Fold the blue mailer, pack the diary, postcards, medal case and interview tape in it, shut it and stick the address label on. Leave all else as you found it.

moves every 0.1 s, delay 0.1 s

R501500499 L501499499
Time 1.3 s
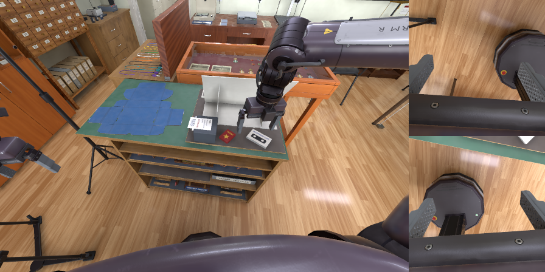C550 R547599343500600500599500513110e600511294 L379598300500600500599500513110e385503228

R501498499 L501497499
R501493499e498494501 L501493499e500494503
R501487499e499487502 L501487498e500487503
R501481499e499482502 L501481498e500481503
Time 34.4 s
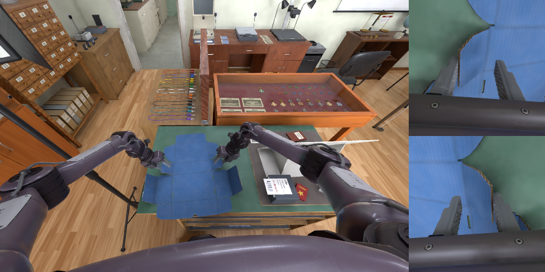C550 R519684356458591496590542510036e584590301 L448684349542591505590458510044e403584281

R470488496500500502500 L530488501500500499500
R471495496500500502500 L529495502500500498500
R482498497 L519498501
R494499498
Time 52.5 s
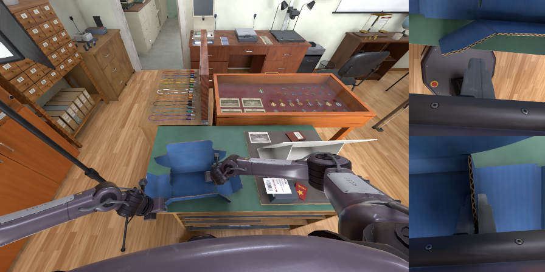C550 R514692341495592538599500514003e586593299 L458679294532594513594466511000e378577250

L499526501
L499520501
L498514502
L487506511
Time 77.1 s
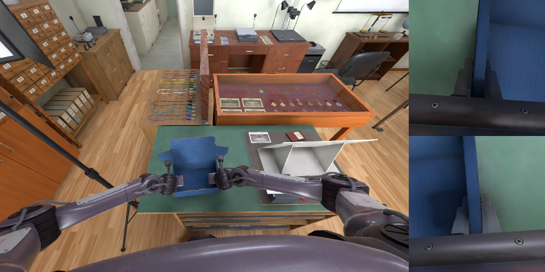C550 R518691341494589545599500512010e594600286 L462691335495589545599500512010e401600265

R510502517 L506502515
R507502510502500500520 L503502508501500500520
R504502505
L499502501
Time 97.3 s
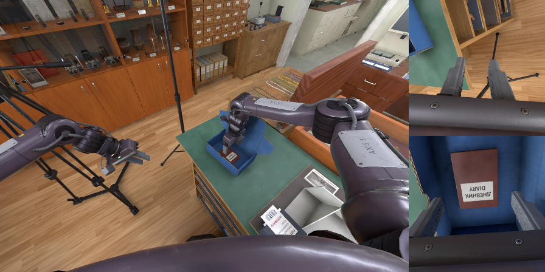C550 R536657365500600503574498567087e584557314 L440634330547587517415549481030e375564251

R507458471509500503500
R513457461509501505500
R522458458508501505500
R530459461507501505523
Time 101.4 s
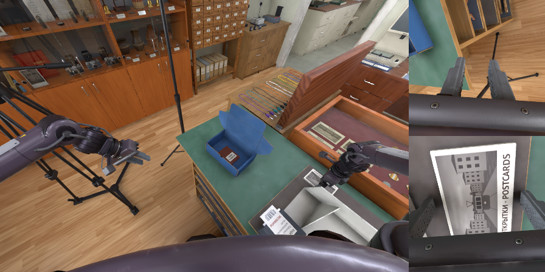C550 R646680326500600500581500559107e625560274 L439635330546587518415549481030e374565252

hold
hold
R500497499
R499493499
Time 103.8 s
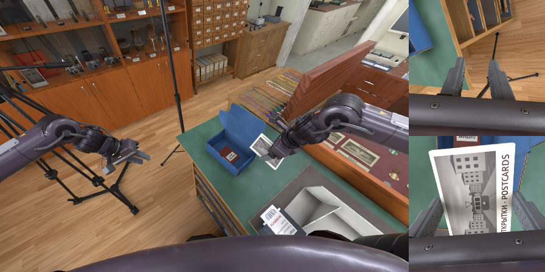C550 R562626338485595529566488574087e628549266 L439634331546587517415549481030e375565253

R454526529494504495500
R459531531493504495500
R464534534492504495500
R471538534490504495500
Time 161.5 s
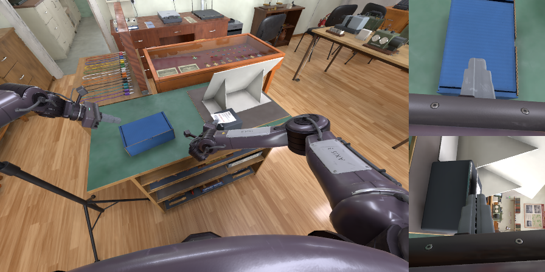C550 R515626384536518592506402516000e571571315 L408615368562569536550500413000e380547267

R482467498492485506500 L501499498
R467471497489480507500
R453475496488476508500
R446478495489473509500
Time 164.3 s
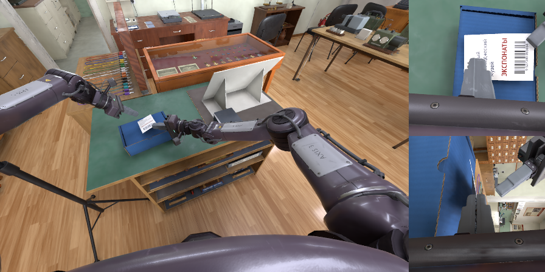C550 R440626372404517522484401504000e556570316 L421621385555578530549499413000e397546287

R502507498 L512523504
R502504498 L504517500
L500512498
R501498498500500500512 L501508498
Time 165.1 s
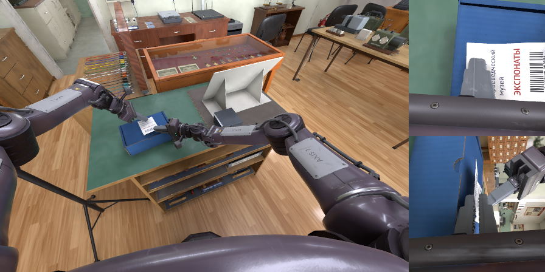C550 R441630371404517522483401504012e556573316 L426633389552581529549500413000e405553293

hold
R503500499
R511499497
R521497495 L502503497
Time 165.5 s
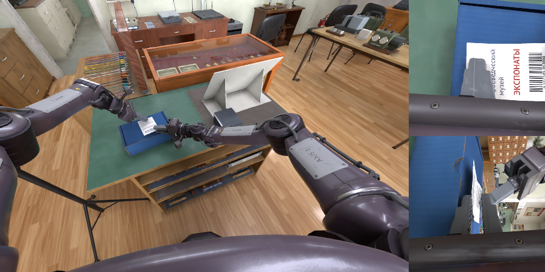C550 R441630371404517522484401504012e556573316 L426633389552581529549500413000e405553293

R533492493 L503498495
R539486491500500499540 L505494492
R534483493499499496540 L509495484
R525482495499499492540e525475500 L511498479
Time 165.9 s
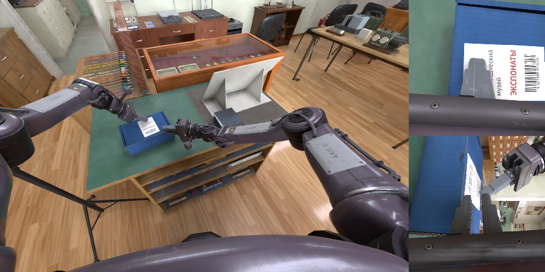C550 R454628368404518522483402505012e569567316 L427632387551581529549500413000e403551291

R520482496498500490540e523477498 L507503485
R520483497498500490527 L503506494
R521485499498500490500 L502505499
R522485499497500490500e516475496 L502503499
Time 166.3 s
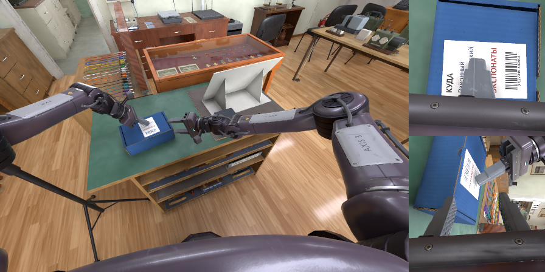C550 R464621367407531521470405507060e581555316 L430633382551581529550500413000e397552287

R521485499497499490500e515480494 L502498497
R520485499498499490500e511481495 L504494493
R515488498498500492500 L508494487
R510491497499500495500 L510498481
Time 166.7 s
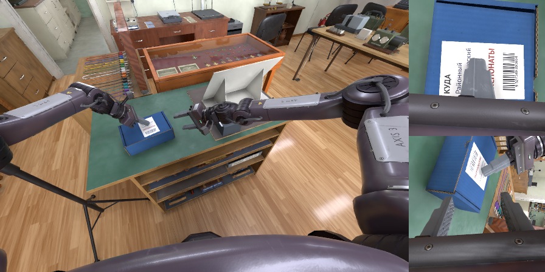C550 R473614367413546520455411510060e588544312 L431632381551581529549500413000e395551286

R505495497 L507504485
L503507494
L502506499
L501503499
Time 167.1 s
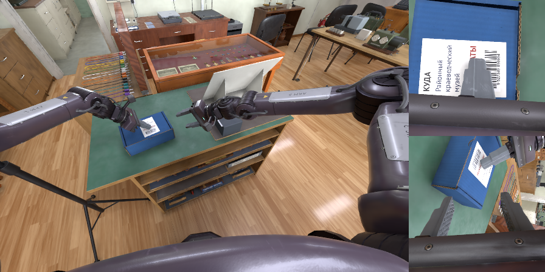C550 R476612367416550519451413511060e590541312 L433633376551581529550500413000e391552283

L502498497
L504494493
L508494486
L511498480
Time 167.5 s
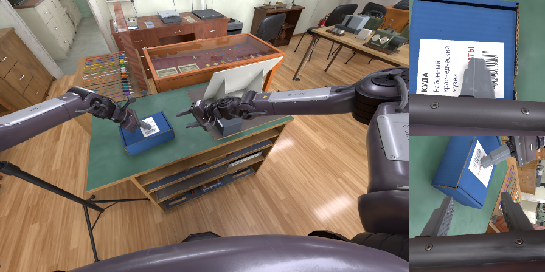C550 R476612367416550519451413511060e590541311 L434633375551581529549500413000e390551281

L508504485e496500497
L503507495
L501505500
L501501500
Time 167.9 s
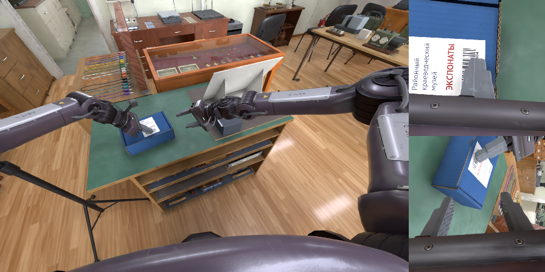C550 R476612367416550519451413511060e590541312 L437634370551581529549500413000e387551278

L500491500
L498479499500500500540
L484471492502500497500
L469470485504500493500
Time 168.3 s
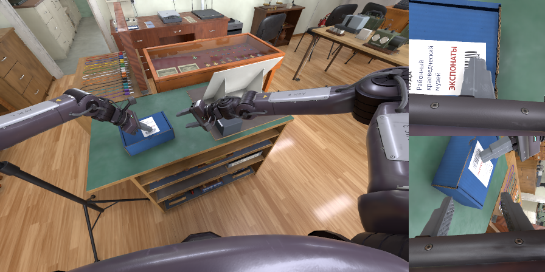C550 R476612367416550519451413511060e590541311 L437629370551581529550500413000e387549277

L461471483505500492500
L463474484504500492500
L472480489503500493500
L483486493502500496500
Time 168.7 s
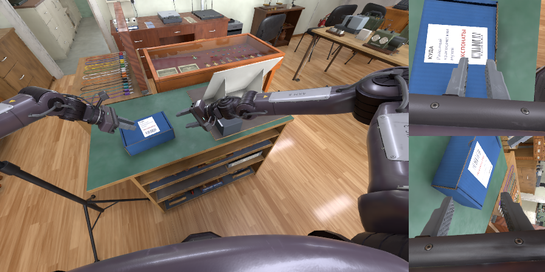C550 R476612367416550519451413511060e590541312 L422617364560573534550500413029e378547264

R502500500 L493493496
L499497498501500500500
hold
L501500499500500500500
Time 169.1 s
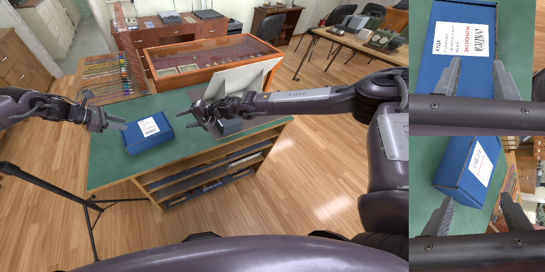C550 R476612367416550519451413511060e590541312 L416613362562570536550500413040e376547260

hold
hold
hold
hold
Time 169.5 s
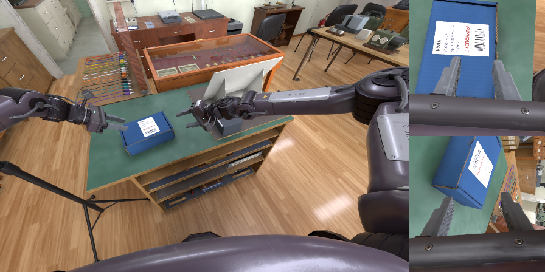C550 R476612367416550519451413511060e590541312 L416614362562569536550500413040e376547260

hold
hold
hold
hold
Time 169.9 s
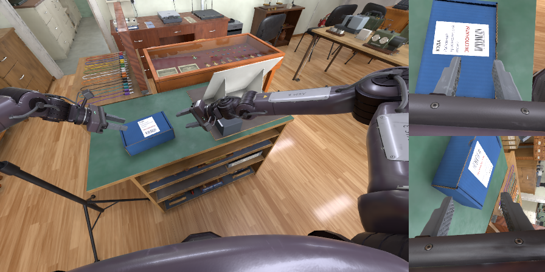C550 R476612367416550519451413511060e590541312 L416614362562569536550500413040e376547260

hold
hold
hold
hold
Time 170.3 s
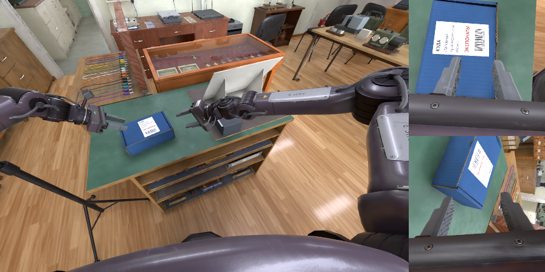C550 R476612367416550519451413511060e590541312 L416614362562569536550500413040e376547260

done
